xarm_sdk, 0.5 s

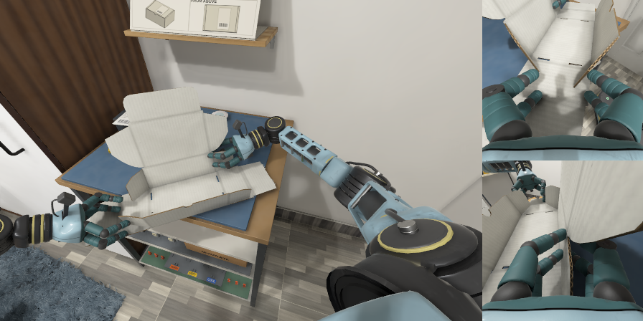R 568 -230 65, 25 92 -30, 95 -29 -9, 0, tips 19 0 128, 19 12 129, -19 8 129, -19 -4 130. L 530 59 40, 2 -88 -48, -100 -1 -2, 65, tips 19 41 124, 19 -40 125, -19 -40 125, -19 43 125. Base. Head -33 43. Camera 121 -44 506, 61 -40 -68, -54 -84 0
right.set_servo_cartesian([568.4, -230.1, 65.0, -163.2, -71.5, 57.4])
right.set_gripper_position(0)
right.move_thumb(18.6, 0.2, 128.5)
right.move_index(18.6, 12.2, 129.5)
right.move_middle(-18.6, 8.0, 129.2)
right.move_ring(-18.6, -4.4, 129.7)
left.set_servo_cartesian([529.8, 59.1, 39.6, -177.9, -61.6, -91.1])
left.set_gripper_position(498)
left.move_thumb(18.5, 41.3, 124.5)
left.move_index(18.6, -40.4, 124.7)
left.move_middle(-18.6, -40.4, 124.8)
left.move_ring(-18.6, 42.9, 124.8)
base.move(0.0, 0.0, 0.0)
head.move(-32.9, 43.1)

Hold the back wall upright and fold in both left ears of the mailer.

right.set_servo_cartesian([567.5, -229.7, 58.0, -163.9, -69.9, 58.6])
right.move_thumb(17.6, 18.3, 117.4)
right.move_index(19.6, -25.6, 101.6)
right.move_middle(-17.6, -27.0, 100.2)
right.move_ring(-17.6, 33.6, 93.7)
left.set_servo_cartesian([543.6, 0.2, 47.4, -177.7, -61.6, -91.0])
left.set_gripper_position(485)
left.move_thumb(18.5, 39.4, 124.5)
left.move_index(18.6, -40.5, 124.6)
left.move_middle(-18.6, -40.2, 125.1)
left.move_ring(-18.6, 40.0, 124.8)
base.move(0.0, -0.1, 0.0)
